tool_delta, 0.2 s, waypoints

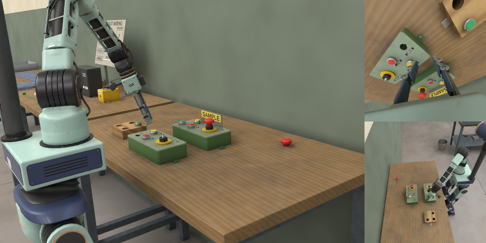R -167 409 1583, 32 95 2, -7 1 100, 48. Base. Camera 522, -2 27 96, 100 7 0

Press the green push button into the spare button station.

R518555494496500488500 B500500500
